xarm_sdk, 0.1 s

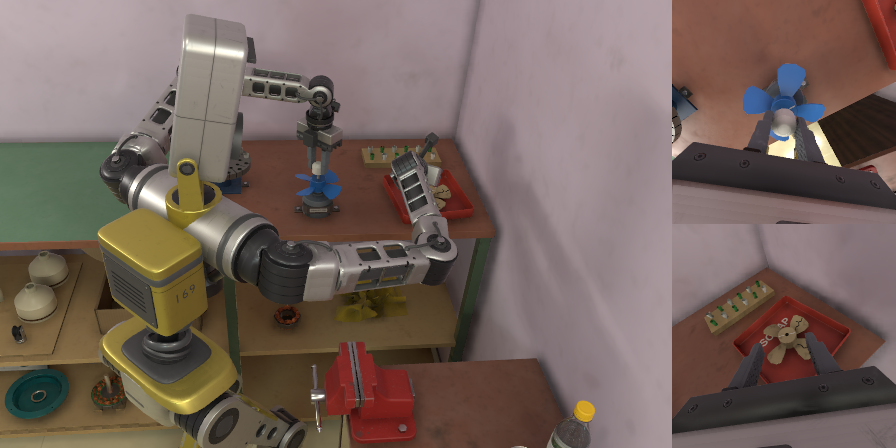R 680 -128 124, 80 20 -57, 24 -97 0, 58. L 508 87 138, 0 0 -100, -1 -100 0, 31. Base. Camera -559 -780 1006, 64 48 -61, 63 -78 5
right.set_servo_cartesian([679.9, -128.0, 124.0, -179.8, -55.1, 13.8])
right.set_gripper_position(448)
left.set_servo_cartesian([508.1, 87.3, 138.2, -180.0, -0.2, -0.5])
left.set_gripper_position(238)
base.move(0.0, 0.0, 0.0)

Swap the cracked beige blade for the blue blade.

right.set_servo_cartesian([680.0, -128.1, 123.8, -179.8, -55.1, 13.8])
left.set_servo_cartesian([508.5, 87.6, 133.7, -179.9, -0.2, -0.5])
left.set_gripper_position(6)
